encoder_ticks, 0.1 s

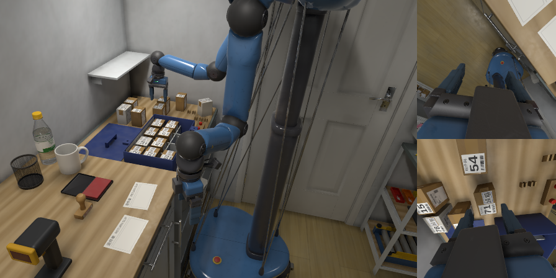R joints 8 19 80 0 -99 79, 547 -280 954, 0 0 -100, -100 -6 0, 64. L joints 75 -6 119 0 -113 -40, 160 510 1000, 0 0 -100, 56 -83 0, 94. Torso joints 834. Base. Camera 11 1117 1639, 14 -83 -53, -98 -21 6
2139,2259,2961,2050,927,2943,64,2898,1980,3403,2047,760,1588,94,834,0,0,2048

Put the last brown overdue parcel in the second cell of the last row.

2136,2261,2921,2045,962,2945,64,2898,1980,3403,2047,760,1589,94,834,0,0,2048
